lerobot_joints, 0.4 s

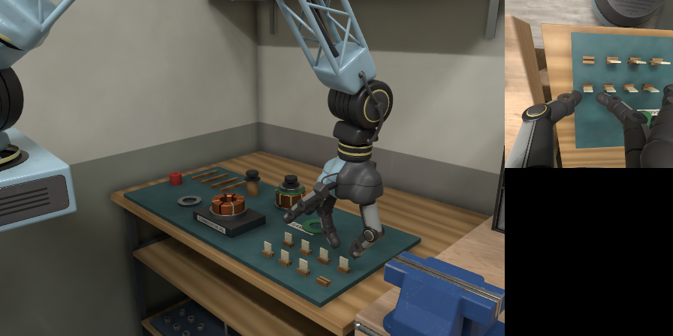R joints 52 45 26 108 -27 35 -102, 600 -318 77, 0 6 -100, -4 100 6, 24, tips 0 -25 176, 30 124 157, 0 23 178, -30 125 157. Torso joints 587. Camera -25 -826 497, 59 74 -32, 78 -63 -3
{"j1.pos": 51.9, "j2.pos": 45.2, "j3.pos": 26.0, "j4.pos": 107.8, "j5.pos": -26.7, "j6.pos": 35.0, "j7.pos": -102.1, "grip.pos": 16, "thumb_x.pos": 0.0, "thumb_y.pos": -24.7, "thumb_z.pos": 175.6, "index_x.pos": 30.3, "index_y.pos": 124.4, "index_z.pos": 156.9, "middle_x.pos": 0.0, "middle_y.pos": 22.8, "middle_z.pos": 178.2, "ring_x.pos": -30.3, "ring_y.pos": 124.7, "ring_z.pos": 157.0, "t1.pos": 587.3}

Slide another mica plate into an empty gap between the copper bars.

{"j1.pos": 51.4, "j2.pos": 46.6, "j3.pos": 25.4, "j4.pos": 107.6, "j5.pos": -27.7, "j6.pos": 33.9, "j7.pos": -102.6, "grip.pos": 16, "thumb_x.pos": 0.0, "thumb_y.pos": -24.8, "thumb_z.pos": 175.5, "index_x.pos": 30.3, "index_y.pos": 124.5, "index_z.pos": 156.8, "middle_x.pos": 0.0, "middle_y.pos": 22.1, "middle_z.pos": 178.1, "ring_x.pos": -30.3, "ring_y.pos": 124.3, "ring_z.pos": 157.7, "t1.pos": 587.3}
